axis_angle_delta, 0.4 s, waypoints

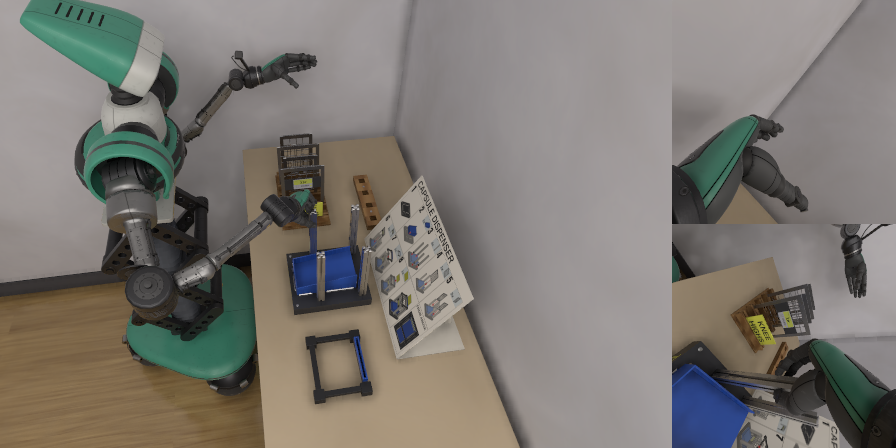R 449 -218 197, 57 2 -82, -4 100 0, 15, tips 13 30 124, 24 60 125, 6 60 125, -10 43 56, -22 41 51. L 497 252 374, 80 -59 -5, -58 -76 -29, 96, tips 15 12 123, 21 -106 124, 4 -106 125, -13 -107 122, -28 -104 102. Base. Camera 332 -1114 1209, 14 65 -75, 98 -18 3

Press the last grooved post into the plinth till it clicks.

right position: 0.0 0.0 -1.5; rotation: -0.05 0.99 0.13 0.6; gripper: 0.0; thumb: 0.4 1.2 -0.3; index: -0.1 -0.6 -0.2; middle: 0.0 -0.5 -0.2; ring: 0.0 0.0 0.0; little: 0.1 -0.1 0.1
left position: 0.1 -0.1 0.0
base: 0.0 0.0 0.0
